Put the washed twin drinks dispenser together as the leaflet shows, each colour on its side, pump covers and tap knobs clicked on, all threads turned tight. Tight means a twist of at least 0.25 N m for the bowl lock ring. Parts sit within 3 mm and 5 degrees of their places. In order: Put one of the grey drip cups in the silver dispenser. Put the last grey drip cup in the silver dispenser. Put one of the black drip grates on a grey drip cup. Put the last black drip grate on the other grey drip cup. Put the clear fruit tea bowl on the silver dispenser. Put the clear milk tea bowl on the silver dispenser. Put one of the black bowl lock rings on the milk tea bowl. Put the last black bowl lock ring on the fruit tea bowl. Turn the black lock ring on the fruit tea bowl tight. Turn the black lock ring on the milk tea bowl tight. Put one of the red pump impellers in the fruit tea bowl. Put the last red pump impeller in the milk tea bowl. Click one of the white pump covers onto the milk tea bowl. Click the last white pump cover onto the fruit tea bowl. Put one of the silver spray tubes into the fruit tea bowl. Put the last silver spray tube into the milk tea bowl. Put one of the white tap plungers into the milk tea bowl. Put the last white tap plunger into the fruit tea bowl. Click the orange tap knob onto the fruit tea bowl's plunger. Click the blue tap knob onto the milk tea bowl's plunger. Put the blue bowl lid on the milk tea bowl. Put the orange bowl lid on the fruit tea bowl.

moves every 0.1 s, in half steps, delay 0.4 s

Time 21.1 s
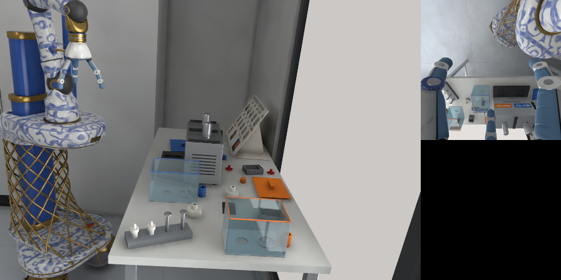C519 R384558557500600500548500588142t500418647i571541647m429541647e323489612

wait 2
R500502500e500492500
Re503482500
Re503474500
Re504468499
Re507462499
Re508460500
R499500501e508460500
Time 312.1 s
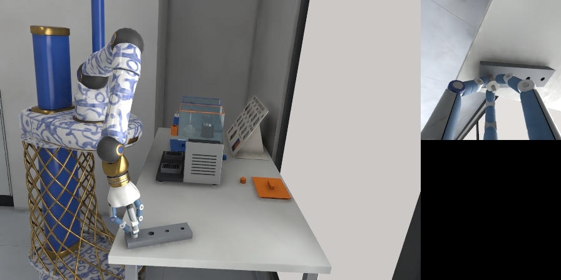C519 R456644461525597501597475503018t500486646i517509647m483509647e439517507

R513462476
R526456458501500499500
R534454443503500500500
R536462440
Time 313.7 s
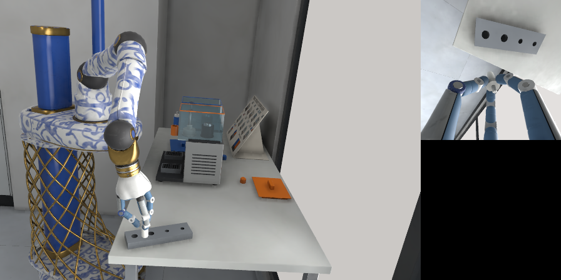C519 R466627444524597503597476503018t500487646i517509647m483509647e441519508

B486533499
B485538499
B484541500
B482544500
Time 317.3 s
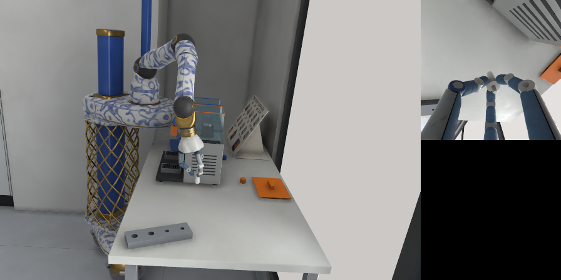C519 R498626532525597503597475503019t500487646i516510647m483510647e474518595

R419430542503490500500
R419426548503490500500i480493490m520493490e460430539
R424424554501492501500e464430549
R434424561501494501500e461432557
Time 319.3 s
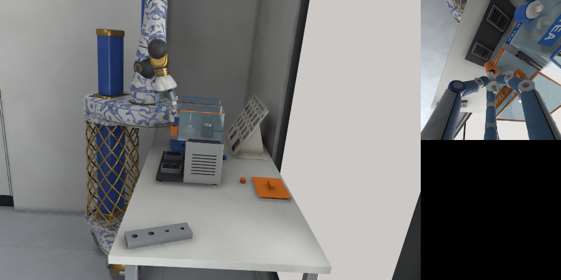C519 R467584583525597503597475503019t500487646i516510647m483510647e439470641

R503502500501500501500
R508508500
R514514500500500503500
R516518502500500503500
R511516500
R506514500
R500510500
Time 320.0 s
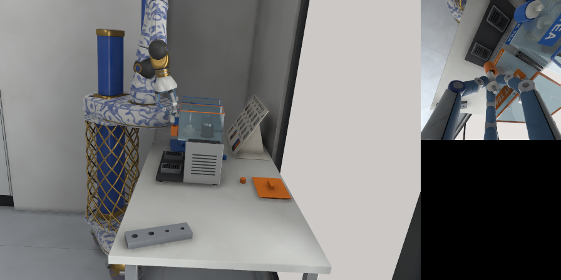C519 R469585583524597503597476503019t500487646i516510647m483510647e442470640

R500506500t500508496i480492489
hold
hold
hold
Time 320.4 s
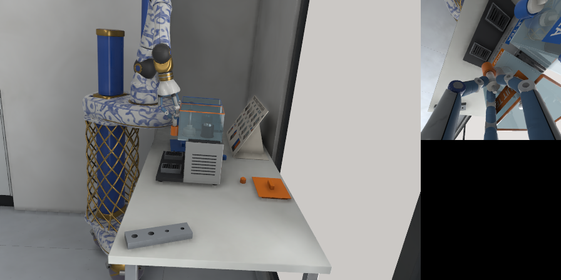C519 R471588583523597504597477503019t500487646i516510647m483510647e445471638

R500502500
R500504500
R500510500
R499514501
R500516500
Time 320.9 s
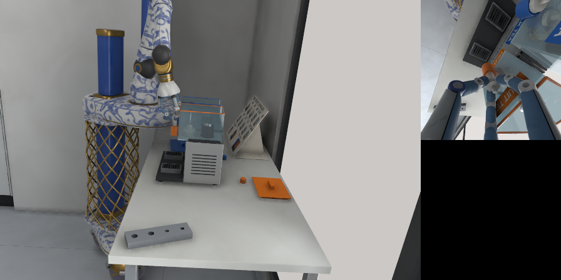C519 R471589583523597504597476503019t500487646i516510647m483510647e445471637

R500518500
R499518501
R497516500
R497512500
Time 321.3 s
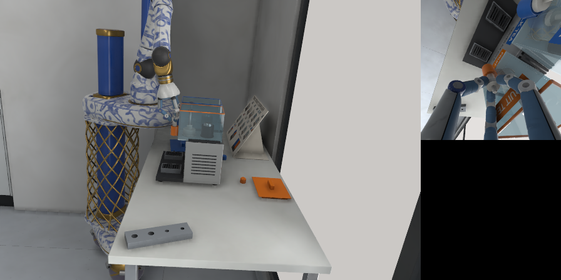C519 R471591583523597504597476503019t500487646i516510647m483510647e447472636

R499508501t500507497i479492489
hold
hold
hold
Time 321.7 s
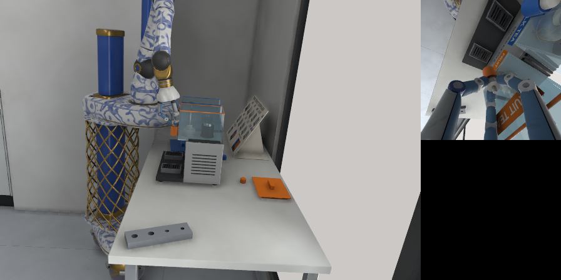C519 R471595583524597504597476503019t500488646i516511647m483511647e449473633

Rt500503498i489496495m511496495
Rt500499500i500499500m501500500
Ri501500500m499500500
Rt500498500i501501500m499500500
Rt500498500i501501500m499501500
Rt500497500i502501499m499501499
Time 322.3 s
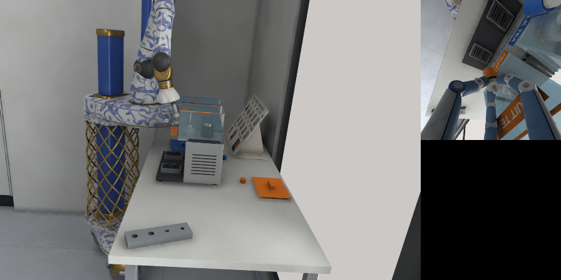C519 R471596583524597503597476503020t500487646i516511647m483511647e449473633

Rt500489500i507503499m494503499
Ri506502500m493503499
Rt500492501i503501501m496502500
Ri501500500m498501500
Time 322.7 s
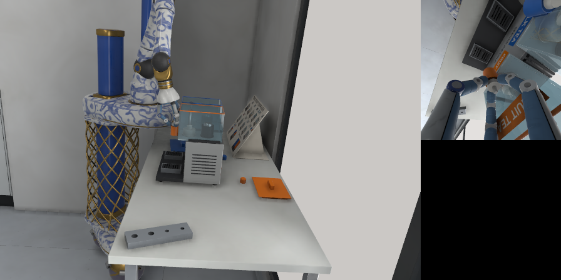C519 R471596583524597504597476503025t500485646i518512647m480512648e449473633

R500498500
R500494500t500499500m499501500
R497482500
R493468498
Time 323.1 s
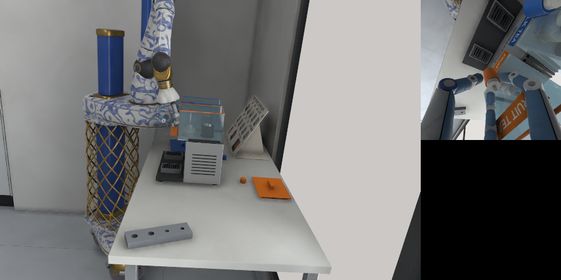C519 R471596583524597504597476503039t500474646i524514647m475514646e449473633

R487458498m501500500
R482450498m502499500
R482454498
R486468500
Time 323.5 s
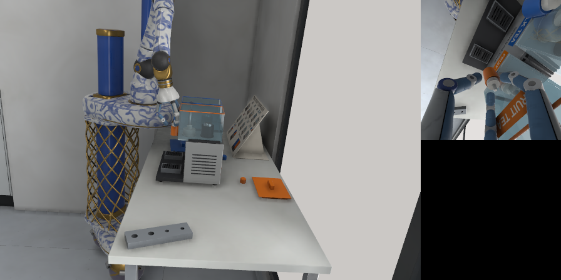C519 R470593583524597504597476503040t500473647i524514646m474515646e446472636

R493484501501500501500
R497494500
hold
hold
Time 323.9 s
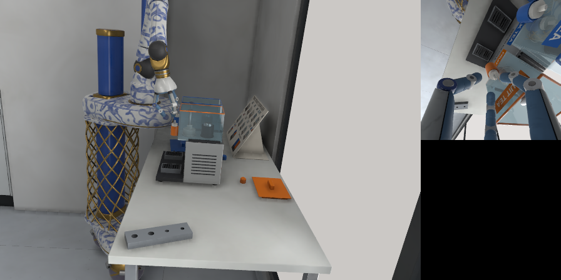C519 R466583583524597503597476503039t500473647i524514646m476514646e439469641

R490486496500502500500t500497500i502501500m498501500
R483468491500504500500t500491500i507504500m493504500
R493448487500510500500t500486500i512507500m488507500
R519434488500520500500t500484500i515508500m485509500
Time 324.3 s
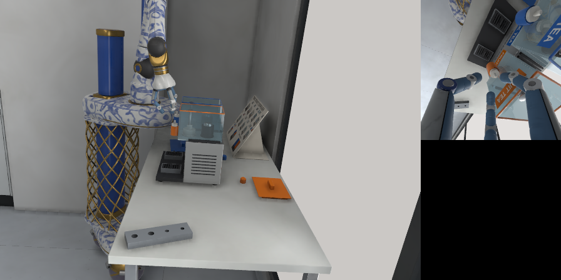C519 R466582583523597504597477503039t500473647i524514646m476514646e438469641

R557434487500530500500t500484500i515509500m485509500
R588442487500538500500i510506500m490506500
R616460491499546499500
R630476497499552499500
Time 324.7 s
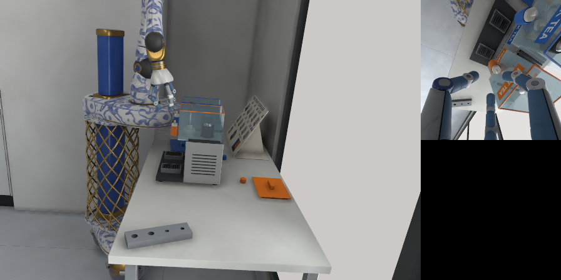C519 R464574581523597502597477497059t500462647i532519647m468518647e432468646

R637484501499554499500
R639490502499556499500
R640498504499560499500e592522500
R637508504499560499500
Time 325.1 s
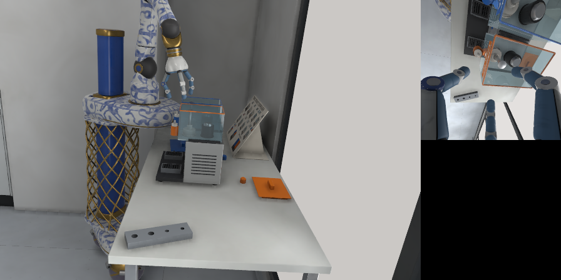C519 R485563578522597495592477468086t500449647i544525647m456525647e436468646

R630524505496556499500
R620542504496554499500
R602568505497552497500
R582592504499548499500
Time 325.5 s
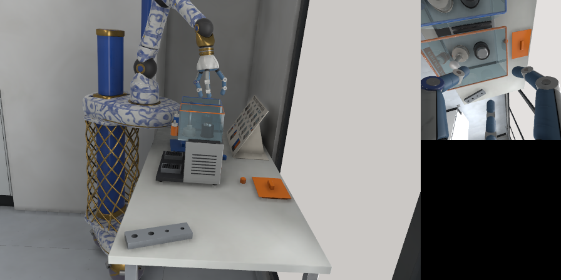C519 R514561579517597486570478432086t500449647i544526647m456526647e456473645

R562610501497544500500
R545620501497540500500
R533628499497540497500
R526630498499542499500
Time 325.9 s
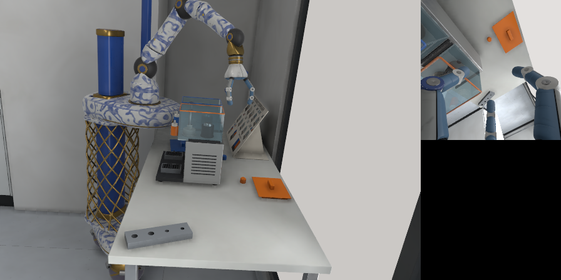C519 R538572580510597479538477411086t500449647i544526647m456526647e479487646

R520628498499542499500
R516626499499540499500
R513614499499536499500e545594498
R510602499499532499500
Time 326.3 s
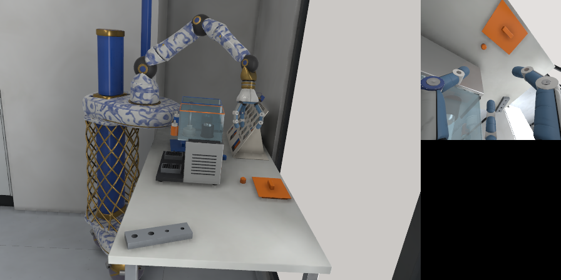C519 R548598581502597476509476403086t500449647i544526647m456526647e496505646

R509578497499524499500
R504552499500516497500
R501528499500508497500
R499512499500504500500
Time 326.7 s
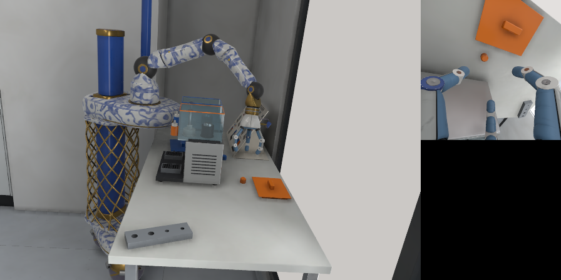C519 R552624581494597476481476405086t500449647i544526647m456526647e506525645

R499504499
hold
hold
hold
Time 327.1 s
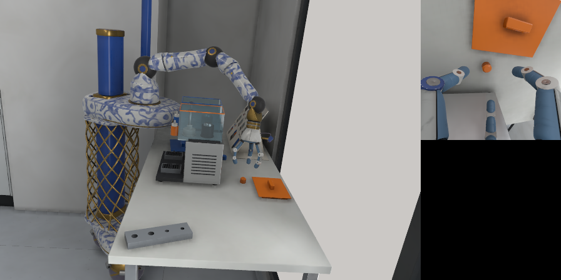C519 R553634581493597477470476408086t500449647i544526647m456526647e508532644

hold
R499510501t500506500i495497500m505497500
R497526500t500511500i490494500m510494500
R497548500t500512500i490494500m510494500
R494564500t500512500i490494500m510494500
R494562500t500513500i490494500m510494500
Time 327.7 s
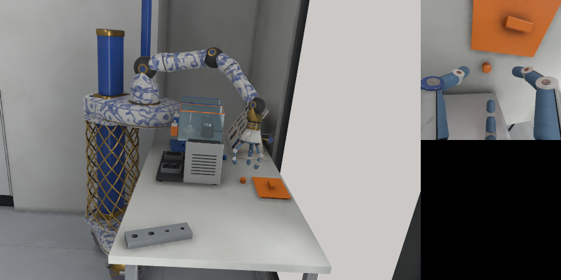C519 R553634581492597477470476408086t500449647i544526647m456526647e508532644

R497550500500498497500t500513500i489494500m511494500
R499532501t500513500i489494500m511494500
R500518500t500513500i489494500m511494500
Rt500513500i489493500m511494500
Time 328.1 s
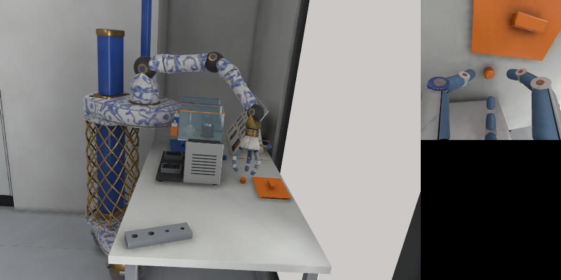C519 R552646581492597477470476408058t500464647i532519647m467519647e509540642

R500502500i489493500m511494500
Rt500506499i500500499m500500499
Rt500503498i494498497m505497497
Rt500506496i488495494m511494494
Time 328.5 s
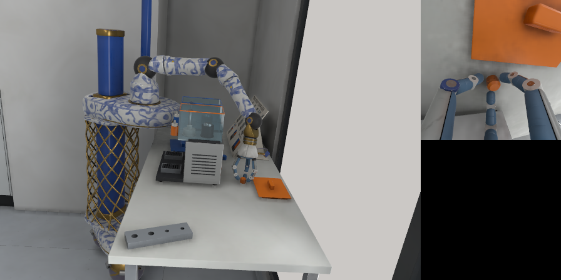C519 R552652581493597477470476408027t500481647i520512647m480512647e510543641

Rt500509495i483491492m516491492
Rt500510495i484491492m517492492
hold
hold
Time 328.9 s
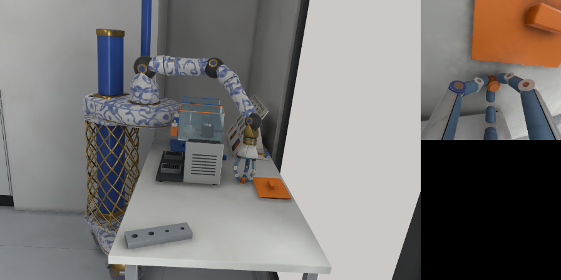C519 R552652581493597477470476408021t500487647i518510647m482510647e510543641

R500496500i484493492
R500492500m516493492
R499480499
R497464500500498500500
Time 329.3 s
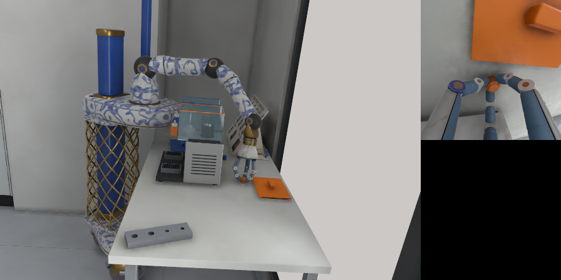C519 R552652581493597477470476408019t500487646i517509647m482509647e510543641

R494440500500492500500
R494416497500484500500
R490396496501478501500
R485382495500470503500m517494492
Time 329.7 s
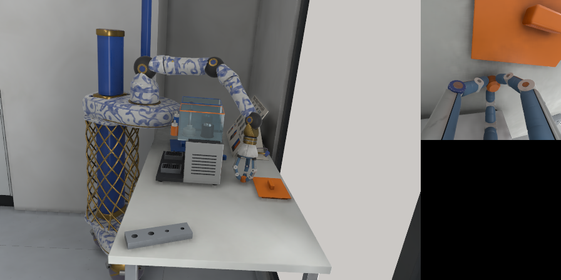C519 R552649581493597477471476407019t500487646i517509647m482509647e509540642

R480376494500464503500
R477376494501458501500e452402508
R475376494501454501500e442404503
R475374494500452500500
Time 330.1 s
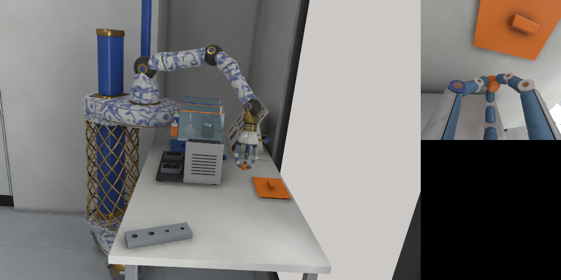C519 R550630580497597476484476404019t500487646i517509647m482509647e504521644

R468374492501452501500
R463380494500452503500
R453384492500450503500
R441390493501446501500
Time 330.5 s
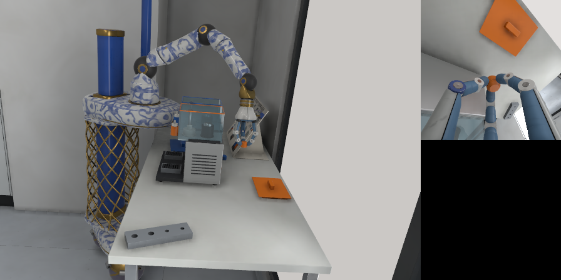C519 R546603579505597476515476404019t500487646i518509647m483509647e492499644

R420404492501442501500
R403426491501442501500
R386450491501442501500
R373472492501444501500t500509496i483494492m517494493
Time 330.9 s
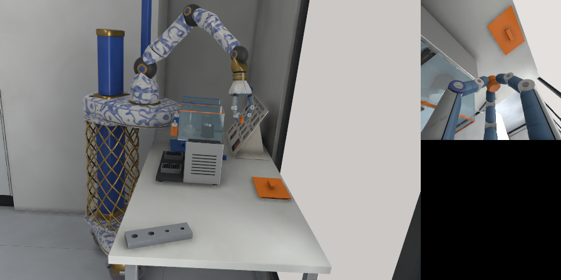C519 R537577578513597479550475417019t500487646i518509647m483509647e472482643

R366488493501444501500
R361498495501444501500
R360504496501446501500
R366510499503450503500
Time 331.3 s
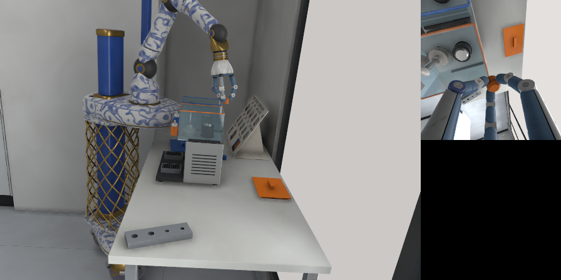C519 R515563576521597486580475446019t500487646i518509647m483509647e450472642

R378526509503458503500
R398544518501466501500
R433560523501478501500
R466572525500488503500
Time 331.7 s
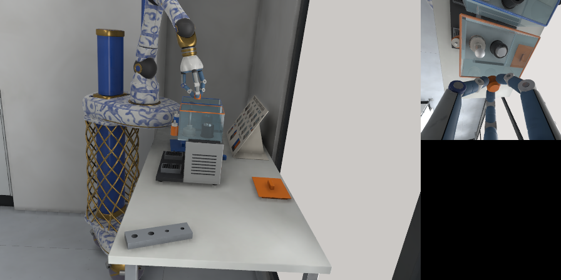C519 R485562575525597496595475482019t500488646i517509647m482510647e435469644

R497570523500496503500
R512556519t500508496m518494492
R517536512
R513518507500502500500
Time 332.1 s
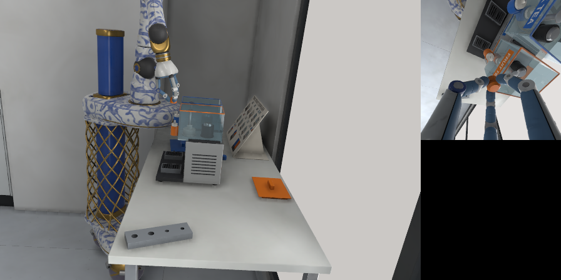C519 R467573579525597502597475503019t500488646i517509647m482510647e433469643

R507508504
hold
hold
hold
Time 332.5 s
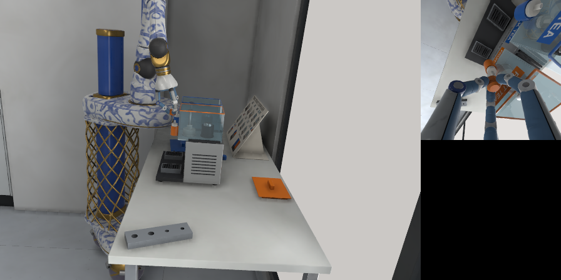C519 R469583582525597502597475504019t500488646i517509647m483510647e437470640

hold
R501506499
R503512500
R504514501
R503512500
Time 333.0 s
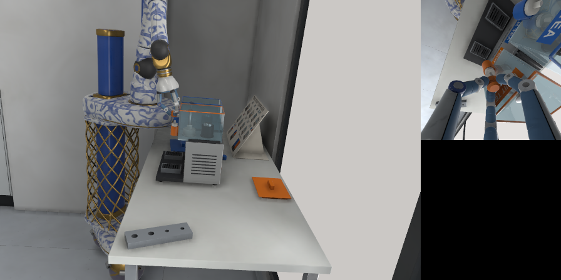C519 R470584583525597502597475504019t500488646i517509647m483510647e438470640

R501510499499502499500
R501510499
R501508499
R503506497
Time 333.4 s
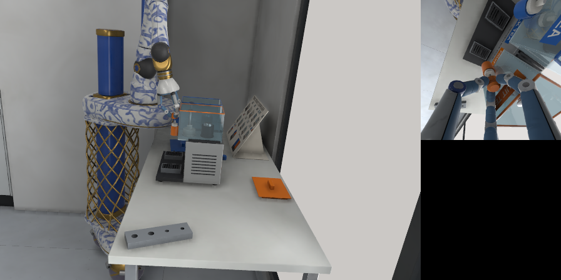C519 R470587583525597502597475504019t500488646i517509647m483510647e440470638

R501504499
R499504501
hold
hold
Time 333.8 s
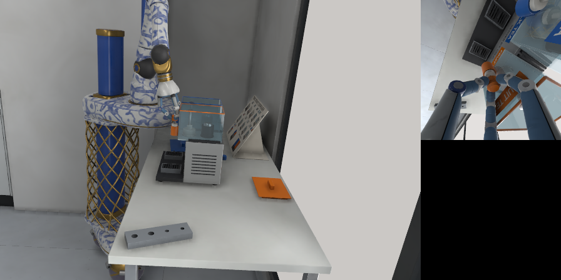C519 R471589582525597501597475503019t500488646i517509647m483510647e441471637

Rt500507497i482494492m518494491
hold
R500500500
R500504500
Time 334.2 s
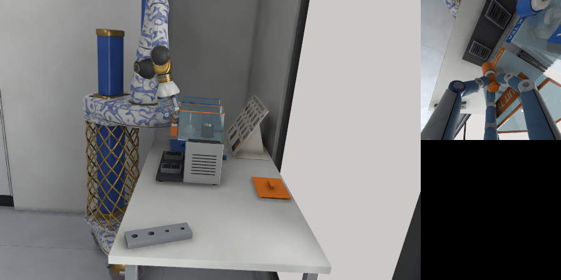C519 R471589583525597501597475503019t500488646i517509647m483510647e441471637

R500508500e513502499
R500508500
R500508500
R500506500
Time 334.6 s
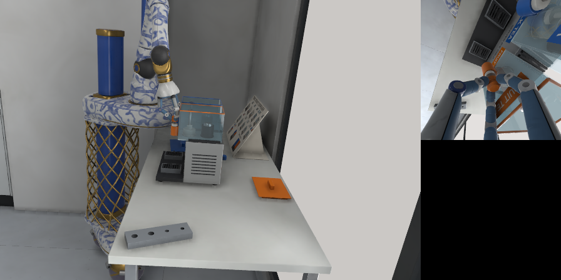C519 R471590583525597501597475503019t500487646i518510647m483510647e441471637

hold
hold
hold
Rt500503498i491497496m509497496
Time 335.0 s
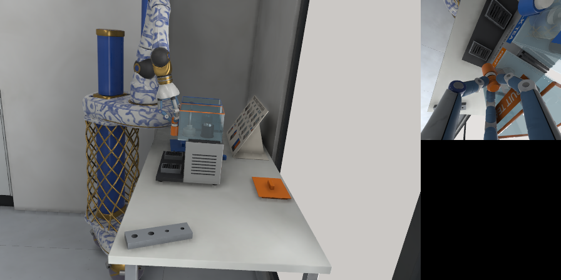C519 R471591583525597501597475503019t500487646i518510647m483510647e443472636

Rt500499500i499500500m501500500
Ri501500500m499500500
Rt500499500i501501500m499501500
Rt500498500i501501500m499501500
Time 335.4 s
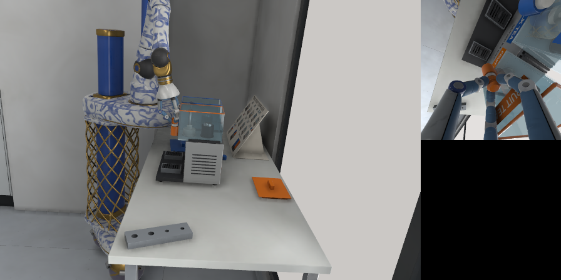C519 R471592583525597501597475503019t500487646i518510647m483510647e443472636

Rt500497500i502501500m498501500
Rt500490500i505504499m495503499
Ri504503499m496503499
Ri501501499m499501499
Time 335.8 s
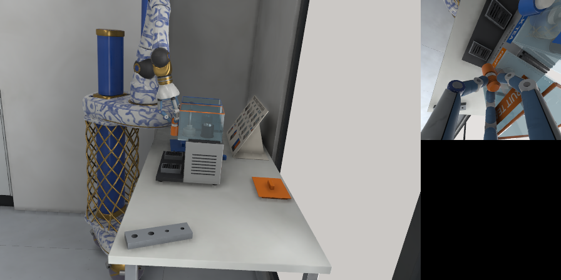C519 R471591583525597501597475503024t500485646i520511648m480511648e443472636

Ri499500500m501500500
R500494500
R500486500
R500478500
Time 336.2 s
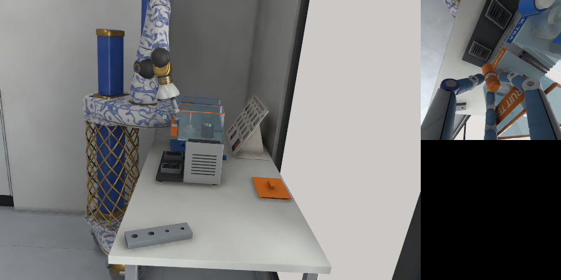C519 R471591583525597501597475503035t500476646i523513647m477513646e443472636

R500476500
R500482500
R500492500
hold
